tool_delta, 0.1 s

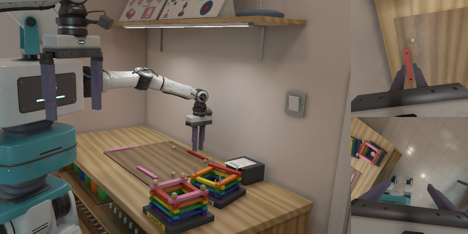R -224 166 765, 0 100 0, -49 0 -87, 128. L 125 519 1582, 0 100 0, -82 0 -57, 27. Base. Camera 572, 1 23 97, 100 -3 0

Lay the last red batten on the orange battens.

R500500500 L492497503501500501500
